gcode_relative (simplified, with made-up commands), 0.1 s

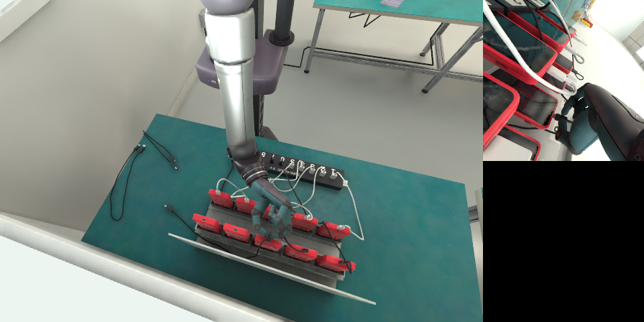R 599 270 207, 99 5 -12, -5 100 0, 2, tips 16 33 108, 18 55 110, 7 45 62, -10 44 56, -22 41 51. Base. Camera 678 256 754, -42 -18 -89, -28 96 -6

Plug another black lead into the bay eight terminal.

G91 G1 X0.0 Y0.0 Z0.0 A0.0 B0.0 C0.0 S0.0
